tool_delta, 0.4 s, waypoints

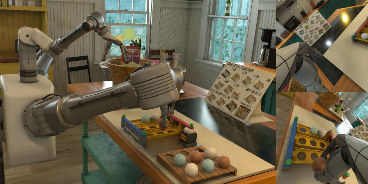R 126 438 1144, 0 100 -1, 6 1 100, 23, tips 14 22 134, 17 75 135, 7 48 69, -11 46 60. L -116 265 1613, 0 100 0, -99 0 -12, 104, tips 9 10 133, 25 -112 135, 6 -113 135, -11 -113 131. Base. Camera 561, 1 27 96, 100 -4 0

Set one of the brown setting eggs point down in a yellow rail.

R565579495499500500486t501516497i502486496m500501499r500500500 L501500500500499500500 B499501500
